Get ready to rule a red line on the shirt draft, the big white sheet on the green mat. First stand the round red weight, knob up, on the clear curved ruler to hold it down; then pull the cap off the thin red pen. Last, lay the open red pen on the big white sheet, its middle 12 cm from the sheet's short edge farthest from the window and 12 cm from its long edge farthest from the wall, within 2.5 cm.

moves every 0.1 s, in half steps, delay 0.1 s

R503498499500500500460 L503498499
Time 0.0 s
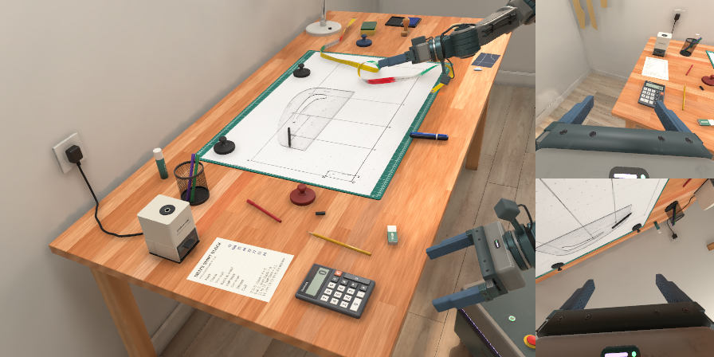C536 R571650581409529529462463416110e690634623 L551662389414550514519505598110e681661403

R495498492492506499460
R480500480479514498460
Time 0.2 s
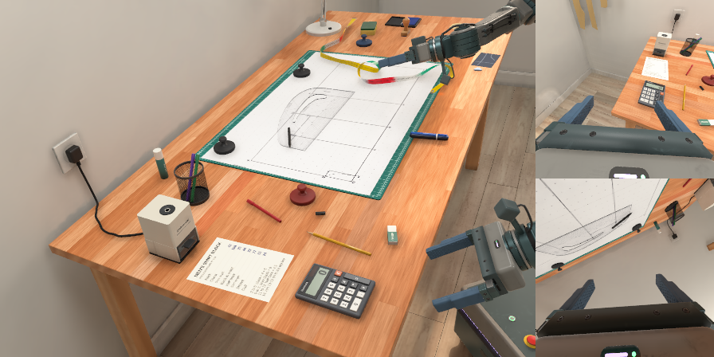C536 R570650580409530529461462416102e690635623 L551662389414550514519505598110e681661403

R468502466468522499460
R460504459464526499480
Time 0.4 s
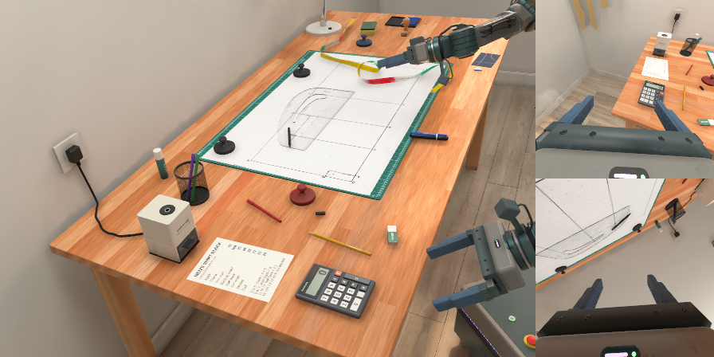C536 R568650578411533532456455422070e688642615 L551662389415550514519505598110e681661403

R459504456462526498500
R459504456462526498500
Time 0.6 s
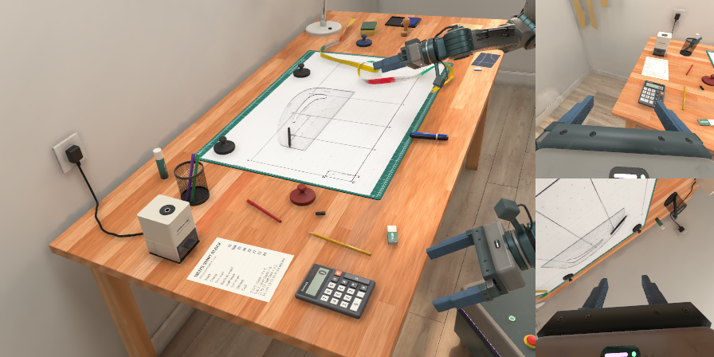C536 R564651574414537535449447432060e685651603 L551662389415550514519505598110e681661403

R461504457462526498500 L502496501
R463506458462526498500
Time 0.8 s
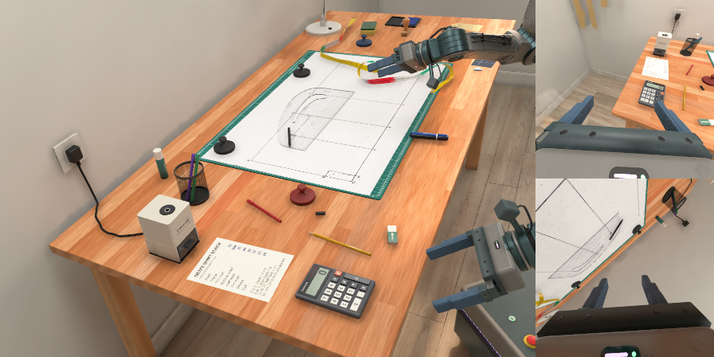C536 R560651571417542537444440443060e680658593 L551662389415550514519505598110e681661403

R463506458462526498500
R461504457462526498500
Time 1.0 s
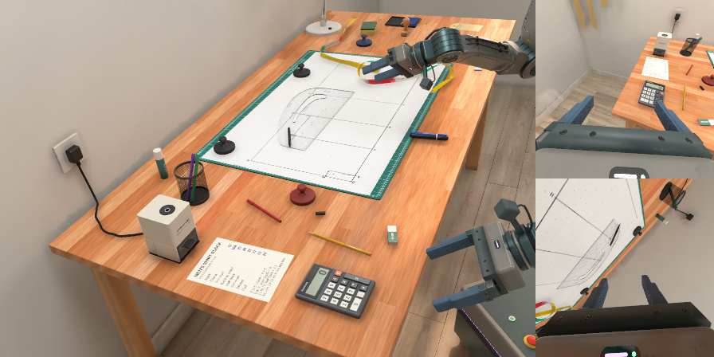C536 R557652567420546539440434454060e675662584 L551662389415550514519505598110e681661403

R461504457462526498500
R461504457462526498500
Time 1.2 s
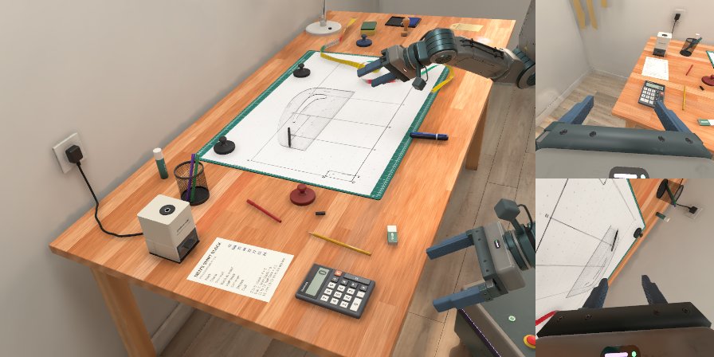C536 R553653563424551539436430467060e669665575 L551662389415550514519505598110e681661403

R461504455462526498500
R461506455462526498500
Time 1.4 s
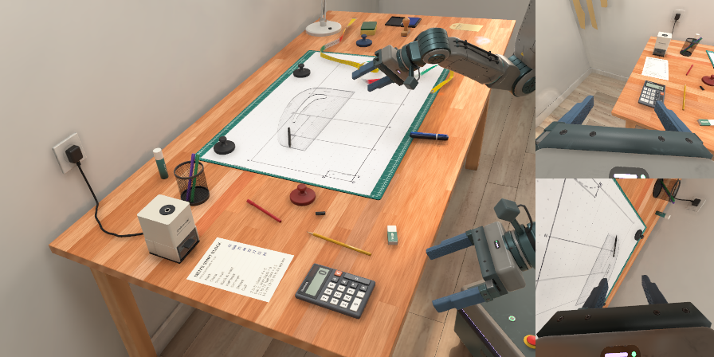C536 R549653559427556539434428481060e663666568 L551662389415550514519505598110e681661403

R461504455462526498500
R461504457462526498500
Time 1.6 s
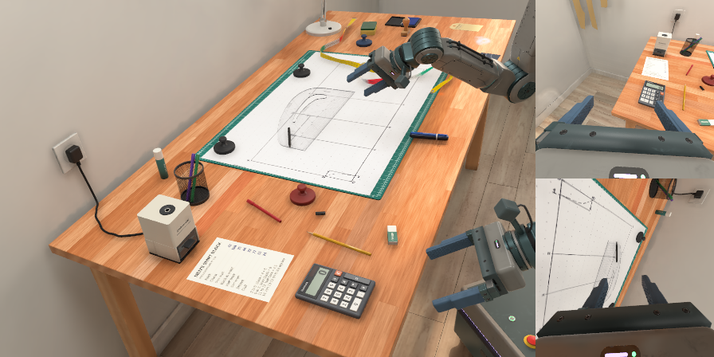C536 R546654555431561538432427494060e657666562 L551662389415550514519505598110e682661403

R461504457462526498500
R461504455462526498500
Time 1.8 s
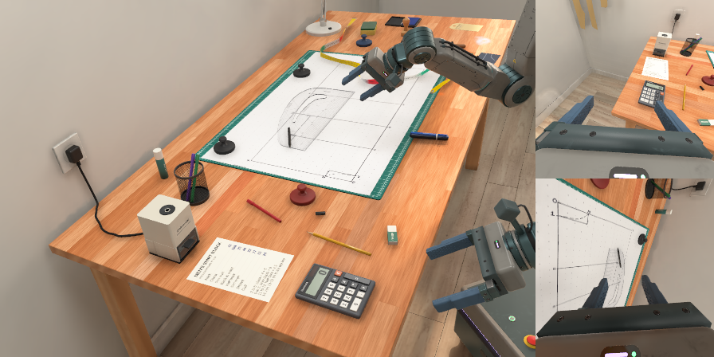C536 R542655552434566536432427508060e652666557 L551662389415550514519505598110e682661403

R461504455462526498500
R461504455462526498500
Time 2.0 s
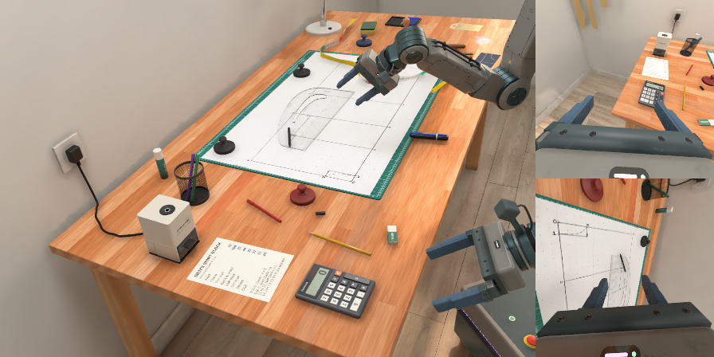C536 R539655547437570534433429522060e646665553 L551662389415550514519505598110e682661403

R459504455462526498500
R460504453462526498500
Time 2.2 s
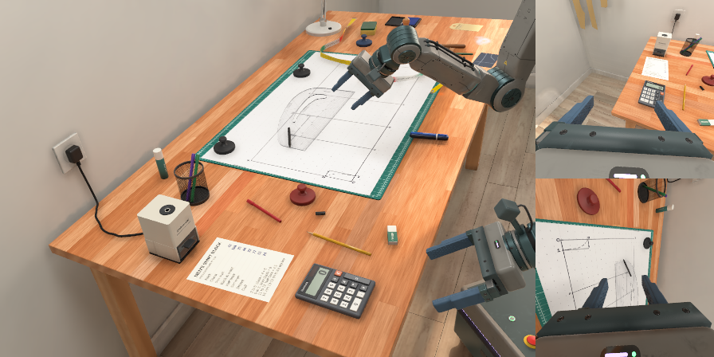C536 R535656544440574530435433535060e641663550 L551662389415550514519505598110e682661403

R460504453462526498500
R461504455463526497500
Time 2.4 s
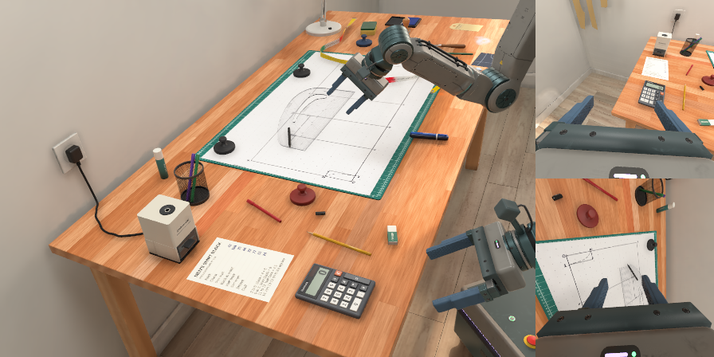C536 R531657539443578527438438548060e636662547 L551662389415550514519505598110e682661403

R459502455462526498500
R459502455460526498500
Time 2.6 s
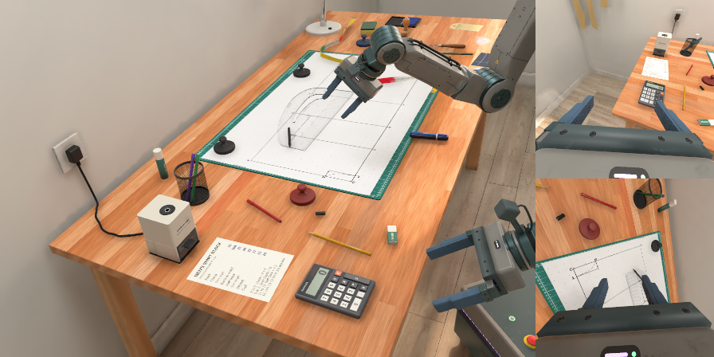C536 R528657535446581522442444559060e632660545 L551662389415550514519505598110e682661403

R460502453460526498500
R460502453462526498500
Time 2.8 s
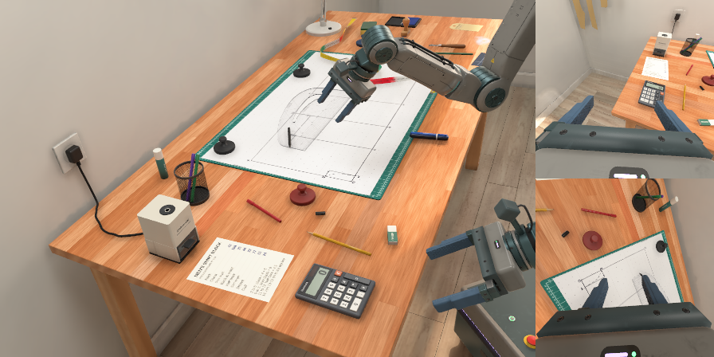C536 R524658531448584517447453570060e628658544 L551662389415550514519505598110e682661403

R460502453462526498500
R458502452462526498500
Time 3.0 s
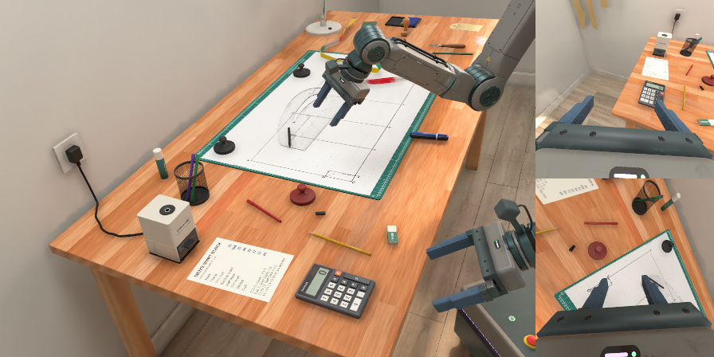C536 R520658527449585511452461579060e624656542 L551662389415550514519505598110e682661403

R458500452462526498500
R458502454462526498500
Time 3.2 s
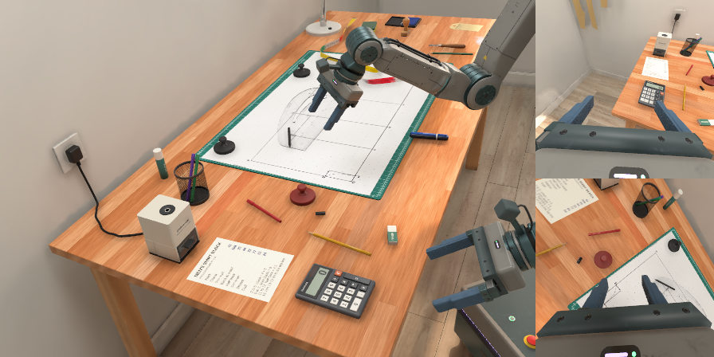C536 R517658523451587506459471586060e620654541 L551662389415550514519505598110e682661403

R459506455462526498500
R459508455461526500500
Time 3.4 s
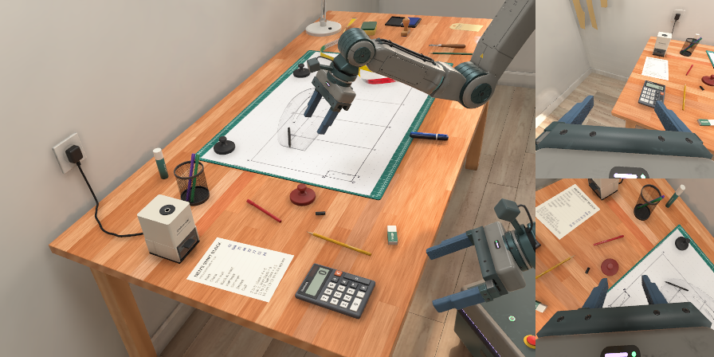C536 R513659519451587500466481592060e617652540 L551662389415550514519505598110e682661403

R462520460466522500500
R465532468472518500500
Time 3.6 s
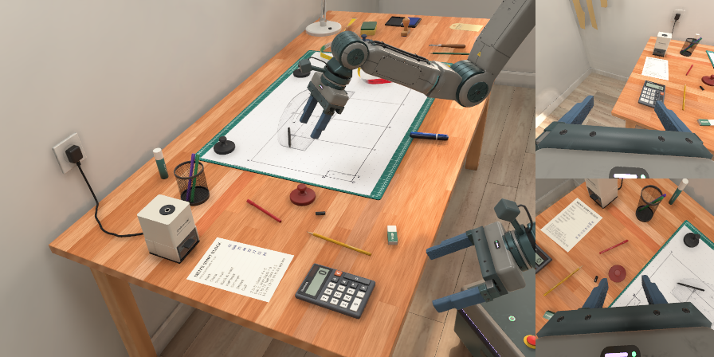C536 R509660515451587494473492596060e615650540 L551662389415550514519505598110e682661403

R476534480481512499500
R486520491
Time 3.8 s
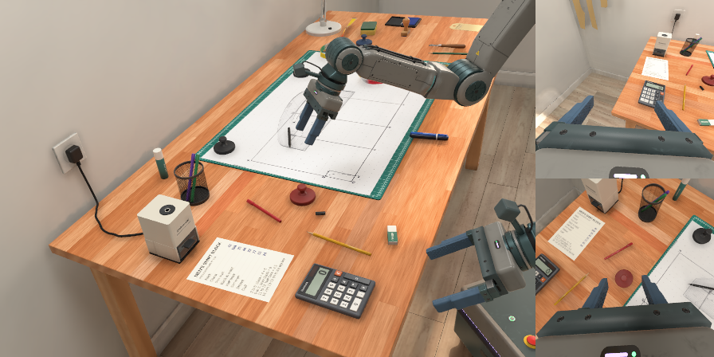C536 R506664512451587490477498597060e614650540 L551662389415550514519505598110e682661403

hold
hold
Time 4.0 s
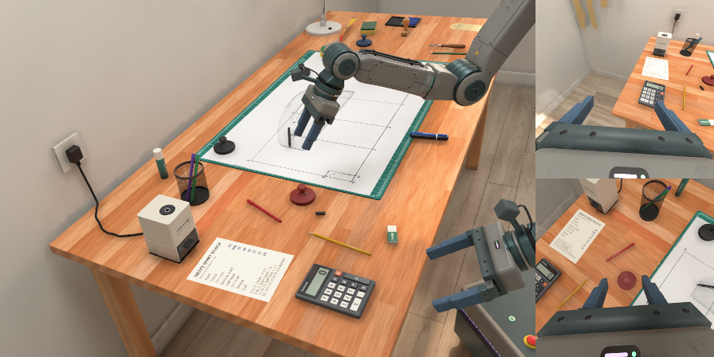C536 R505665512451587489478500598060e614650540 L551662389415550514519505598110e682661403

hold
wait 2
R502496501
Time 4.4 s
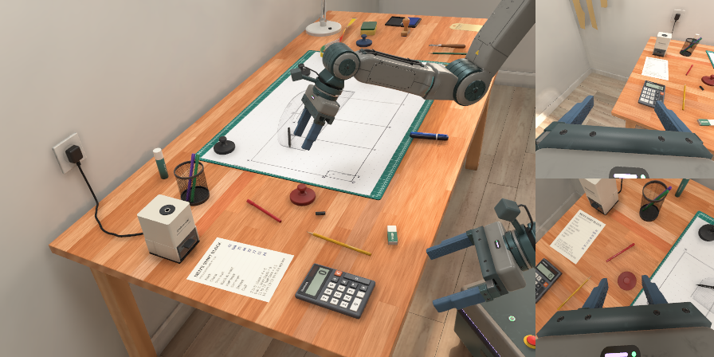C536 R506665512451587489478500598060e614650540 L551662389415550514519505598110e682661403

R504494501
hold
hold
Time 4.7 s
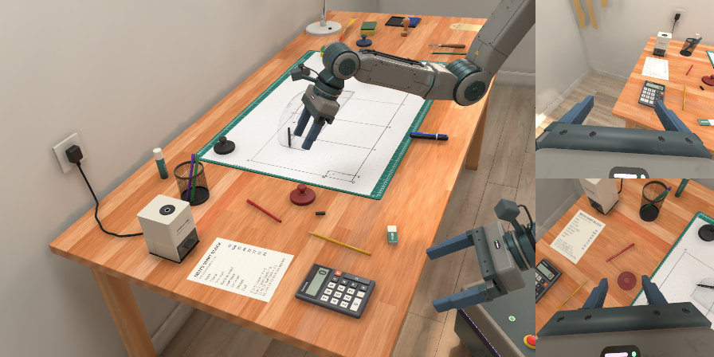C536 R506665512451587489478500598060e614650540 L551662389415550514519505598110e682661403

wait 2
R502502501 L502502501
R502514501e496514499 L502514501e497516501
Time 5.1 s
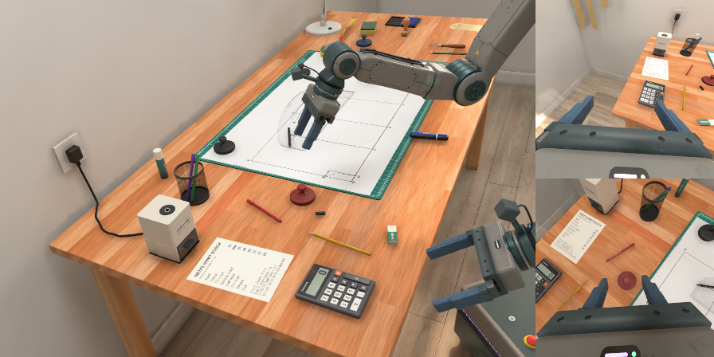C536 R506665512451587489478500598060e614650540 L551662389415550514519505598110e682661403

R502532501e496532499 L502532501e497534501
R502550501e498548499 L502550501e497550501
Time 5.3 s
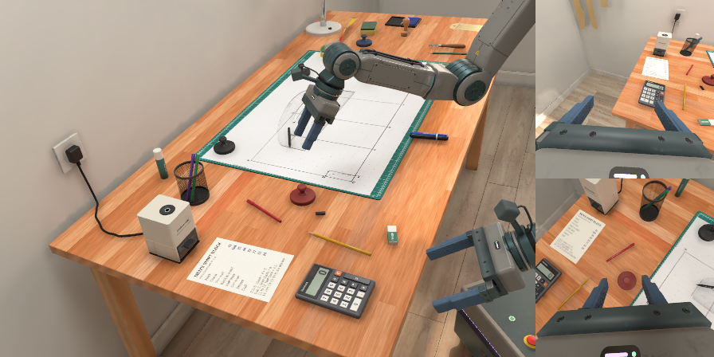C536 R506666512451587489478500598060e614652540 L551663389414550514519505598110e682663403

R500562500e501554498 L502562501e499554504
R500558500e501552498 L502558501e499554502
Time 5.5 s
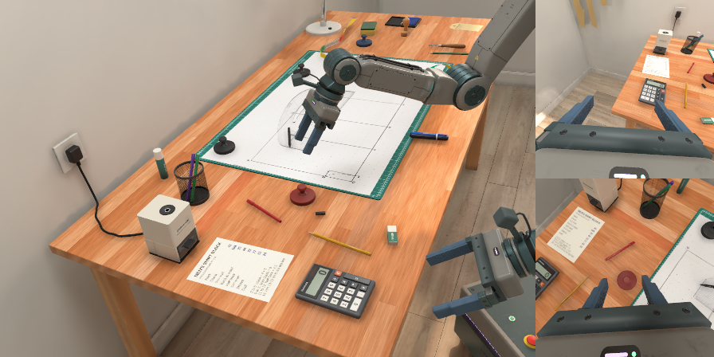C536 R506671512451587489478500598060e615657540 L551668389415550514519505598110e682668403

R502554501e498552499 L502554501e497552501
R504548501e498550499 L502548501e496552500
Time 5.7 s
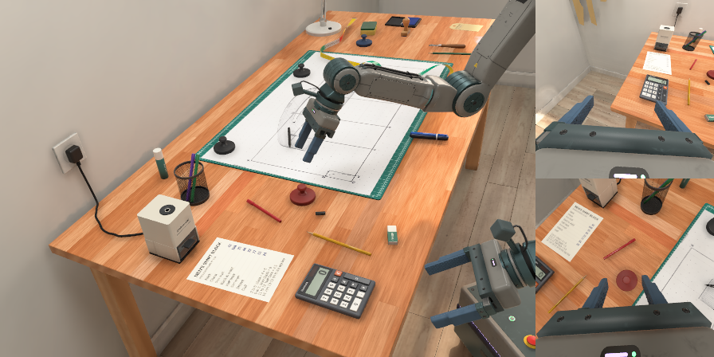C536 R506677512451587489478500598060e615662540 L551674389415550514519505598110e682673404

R504548501e498550499 L502546501e496552500
R502548501e498550499 L502548501e496552500
